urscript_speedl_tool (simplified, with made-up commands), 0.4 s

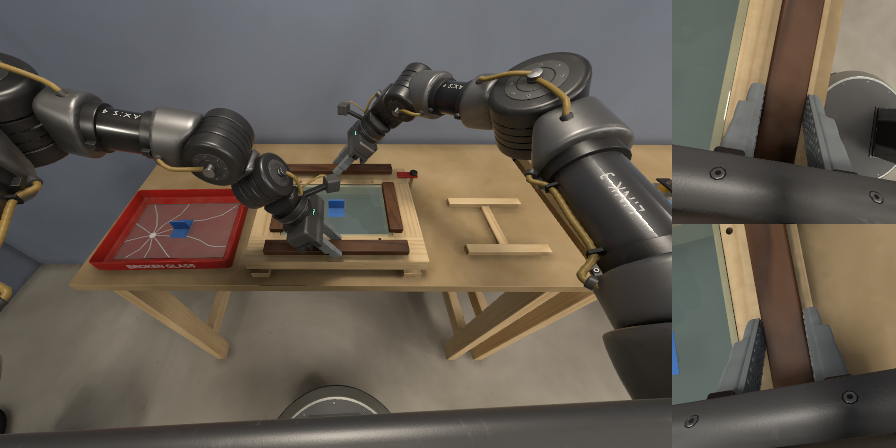R 6 440 579, -59 81 0, 0 0 100, 31. L -2 440 311, 55 83 0, 0 0 -100, 31. Base. Head -2 50. Camera 519, 0 77 64, 100 0 0

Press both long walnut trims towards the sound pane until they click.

right: speedl(in_tool([0.009, -0.010, -0.012, 0.00, 0.00, 0.00]), a=5)
right: rq_move(255)
left: speedl(in_tool([0.007, -0.012, -0.013, 0.00, 0.00, 0.00]), a=5)
left: rq_move(255)
set_base([0.000, 0.000, 0.000])
set_head([0.00, 0.00])
